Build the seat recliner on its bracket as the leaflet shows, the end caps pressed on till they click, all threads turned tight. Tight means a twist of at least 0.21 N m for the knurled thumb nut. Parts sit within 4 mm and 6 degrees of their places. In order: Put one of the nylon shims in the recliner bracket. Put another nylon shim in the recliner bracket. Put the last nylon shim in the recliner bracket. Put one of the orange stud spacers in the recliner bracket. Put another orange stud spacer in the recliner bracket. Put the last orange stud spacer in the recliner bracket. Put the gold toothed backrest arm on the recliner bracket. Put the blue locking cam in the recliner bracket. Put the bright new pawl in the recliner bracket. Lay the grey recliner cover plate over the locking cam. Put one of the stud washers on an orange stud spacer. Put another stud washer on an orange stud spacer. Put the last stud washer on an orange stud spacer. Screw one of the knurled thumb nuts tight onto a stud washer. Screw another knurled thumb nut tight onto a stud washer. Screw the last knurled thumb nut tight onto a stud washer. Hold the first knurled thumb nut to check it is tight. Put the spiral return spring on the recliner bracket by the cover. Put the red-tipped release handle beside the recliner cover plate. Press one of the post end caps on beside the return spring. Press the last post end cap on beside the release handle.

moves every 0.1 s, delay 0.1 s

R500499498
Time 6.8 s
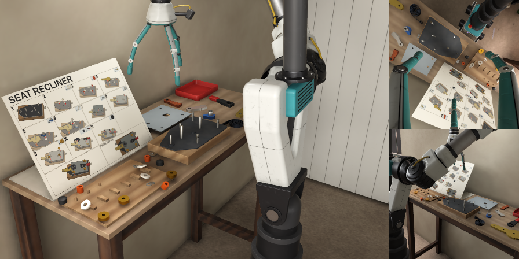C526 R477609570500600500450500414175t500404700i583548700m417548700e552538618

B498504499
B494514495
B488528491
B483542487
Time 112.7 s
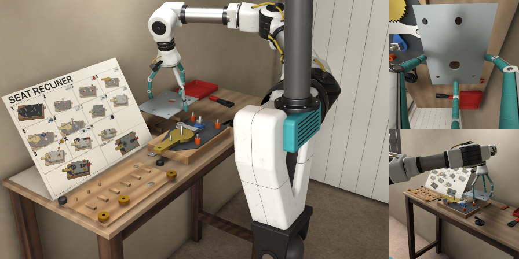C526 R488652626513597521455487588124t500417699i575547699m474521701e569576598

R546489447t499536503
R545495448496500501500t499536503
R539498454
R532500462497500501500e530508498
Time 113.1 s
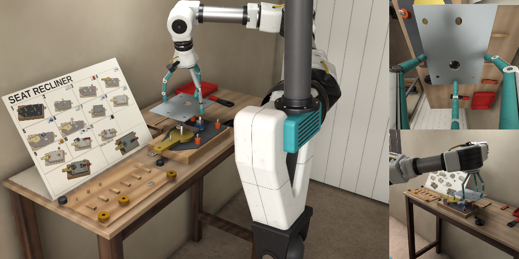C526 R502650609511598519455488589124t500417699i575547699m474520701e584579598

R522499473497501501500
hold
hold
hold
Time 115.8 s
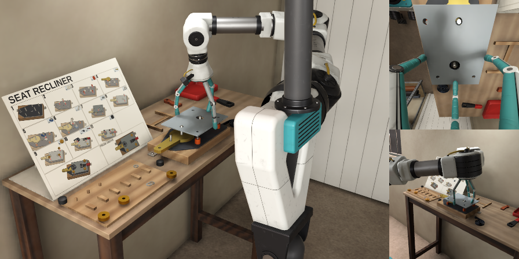C526 R509657600510598516456490589123t500417699i574547699m473520701e590582598

R501503498
R501504498
R500504498
R500504498
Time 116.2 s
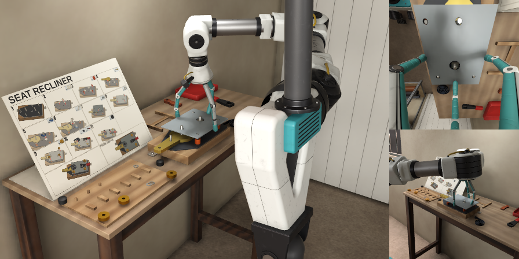C526 R509659600510598516456490589123t500417699i574547699m473520701e590583598

R500505498
R500504498i458454501m501501500
R500502498
hold
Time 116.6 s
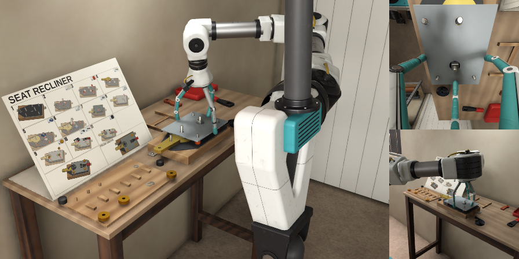C526 R509662600510598517456490589124t500417699i574547699m473520701e590584598

hold
R500501499500500500500t500529503i465465504
Rt500523503i473469504m493504502
Rt500511504i481483506m480510503
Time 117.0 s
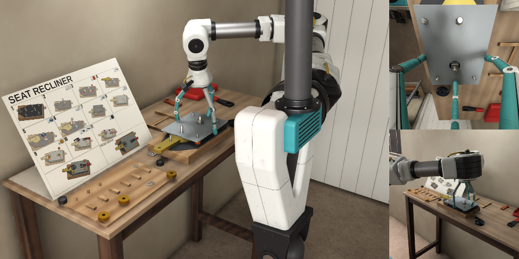C526 R509662600511598517456489589124t500417699i574548699m473520701e589584598

R501500499t500499503i499493504m457521502
R501500499t500489501i509499501m453523499
Ri510500500m466516496
Rt500491498m483508496
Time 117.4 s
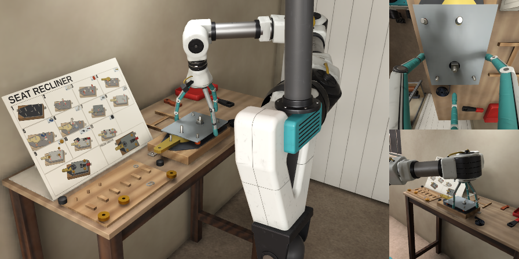C526 R509662601510598517456490589172t500407700i582548700m423545702e590584598

hold
hold
R499491499
R498482499t500504501i497498500m502499500
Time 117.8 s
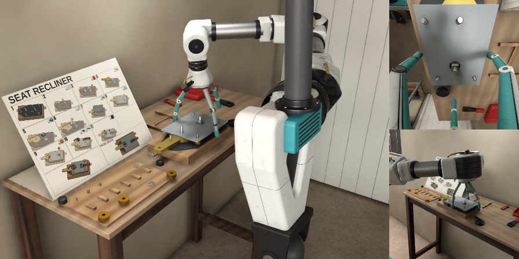C526 R509662600510598516456490589175t500403699i584549700m417548700e590584598

R495472497t500509501i492495500m507496500
R493467493500502500500t500513500i490494500m510495500e493486498
R488472486500506501500t500511500i491495500m510495500
R483481478499509501500t500510500i491495500m509495500
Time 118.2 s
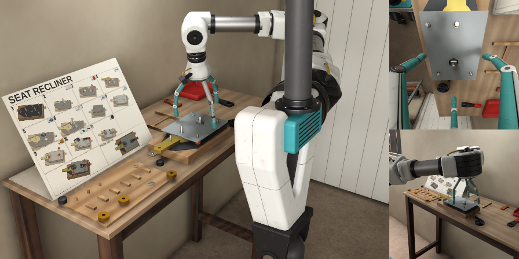C526 R507653599510598516458490590155t500417700i573542700m427542700e588580598

R479491474498511501500t500511500i491495500m509495500
R477497472498512501500t500511500i491495500m509495500
R476499471498513502500t500511500i491495500m509495500
R477500471498513502500t500511500i491495500m509494500
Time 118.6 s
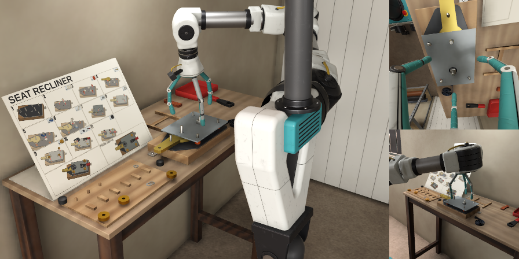C526 R500651591511599513470491595128t500431700i562536700m439536700e579577598

R477500470498512503500t500511500i491495500m509494500
R477500471498512502500t500511500i491494500m509494500
R477500471498512502500t500511500i490494500m510495500e476494498
R477500471498512502500t500511500i490494500m510495500
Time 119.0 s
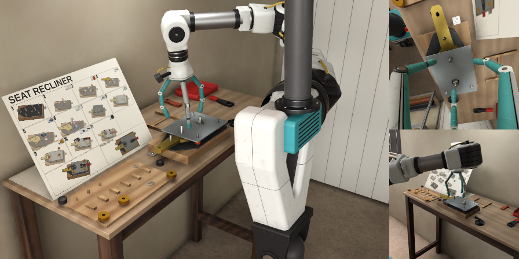C526 R492652582510599510484492598100t500445700i550529700m450528700e570575598

R477500471498512503500t500511500i490494500m510495500
R477500471498512503500t500512491i490494498m510494498
R477500471498513503500t500512481i490494489m510494489
R477501471498513503500t500512471i490494478m510494479
